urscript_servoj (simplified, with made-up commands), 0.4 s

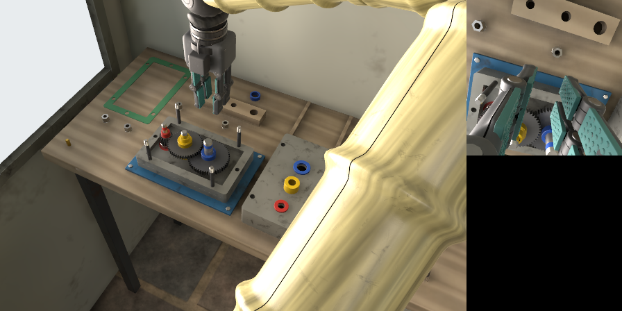R joints 132 28 41 104 -56 -61 66, 732 -131 112, -1 0 -100, -26 -96 1, 28. Torso joints 536. Camera 116 -295 707, 62 12 -77, 20 -98 0
servoj([2.3028, 0.4886, 0.7220, 1.8162, -0.9785, -1.0726, 1.1556])
rq_move(192)
set_torso([0.536])

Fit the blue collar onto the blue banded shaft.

servoj([2.2145, 0.4846, 0.7289, 1.5883, -0.9545, -1.1446, 0.9844])
rq_move(179)
set_torso([0.535])
